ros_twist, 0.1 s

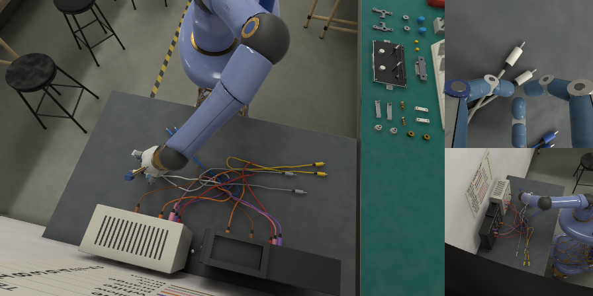R 507 -117 26, -10 -52 -85, -94 -24 25, 15, tips 0 -16 133, 14 8 132, -13 7 132. Base. Camera 727 165 809, -39 -7 -92, -22 98 2

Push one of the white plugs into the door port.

twist: {linear: {x: -0.005, y: -0.013, z: -0.018}, angular: {x: -0.03, y: -0.07, z: 0.00}}
gripper: {position: 0.015}
thumb: {thumb_x: 0.000, thumb_y: 0.000, thumb_z: 0.000}
index: {index_x: 0.000, index_y: 0.000, index_z: 0.000}
middle: {middle_x: 0.000, middle_y: 0.000, middle_z: 0.000}
cmd_vel: {linear: {x: 0.000, y: 0.000}, angular: {z: 0.00}}
